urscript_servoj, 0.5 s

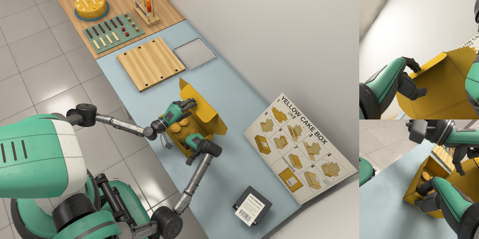R joints 57 13 -33 70 67 -90 -63, 566 -47 821, 1 0 -100, -6 100 0, 3, tips 14 38 124, 23 56 126, 4 56 125, -10 43 56, -22 41 51. L joints 46 30 -59 102 -56 -58 92, 648 77 955, 92 3 -39, -39 -2 -92, 53, tips 15 -15 124, 23 -82 122, 6 -85 124, -10 -40 63, -21 -39 57. Torso joints 208. Base. Camera 263 -405 1965, 27 40 -88, 83 -56 -1
servoj([1.0024, 0.2314, -0.5682, 1.2147, 1.1691, -1.5736, -1.0988]) # right
rq_move(246) # right
set_thumb([0.014, 0.038, 0.124]) # right
set_index([0.023, 0.056, 0.126]) # right
set_middle([0.004, 0.056, 0.125]) # right
set_ring([-0.010, 0.043, 0.056]) # right
set_little([-0.022, 0.041, 0.051]) # right
servoj([0.8112, 0.5271, -1.0321, 1.7780, -0.9847, -1.0141, 1.6040]) # left
rq_move(113) # left
set_thumb([0.015, -0.015, 0.124]) # left
set_index([0.023, -0.082, 0.122]) # left
set_middle([0.006, -0.085, 0.124]) # left
set_ring([-0.010, -0.040, 0.063]) # left
set_little([-0.021, -0.039, 0.057]) # left
set_torso([0.208])
set_base([0.000, 0.000, 0.0000])

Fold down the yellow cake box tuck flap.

servoj([1.0055, 0.2307, -0.5688, 1.2122, 1.1682, -1.5744, -1.0996]) # right
rq_move(255) # right
set_thumb([0.018, 0.071, 0.107]) # right
set_index([0.020, 0.038, 0.118]) # right
set_middle([0.005, 0.040, 0.116]) # right
set_ring([-0.010, 0.042, 0.056]) # right
set_little([-0.021, 0.041, 0.051]) # right
servoj([0.8270, 0.5556, -1.0300, 1.8604, -0.9117, -1.0522, 1.5317]) # left
rq_move(140) # left
set_thumb([0.015, -0.018, 0.125]) # left
set_index([0.024, -0.074, 0.126]) # left
set_middle([0.010, -0.078, 0.124]) # left
set_ring([-0.010, -0.040, 0.066]) # left
set_little([-0.021, -0.039, 0.060]) # left
set_torso([0.207])
